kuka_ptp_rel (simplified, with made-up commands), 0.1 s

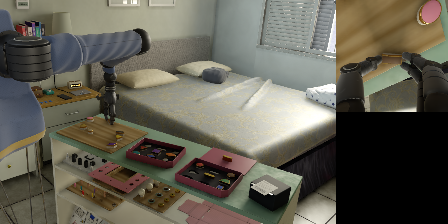R joints 92 4 -115 74 -66 8 107, 832 100 36, -1 0 -100, 58 82 -1, 49, tips 0 -36 177, 15 36 178, -15 35 178. Torso joints 777. Base. Camera -597 -1172 798, 80 49 -35, 53 -84 5

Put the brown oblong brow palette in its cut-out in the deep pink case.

GRIP(33.6)
SET_thumb({thumb_x 0.0, thumb_y 1.5, thumb_z -0.1})
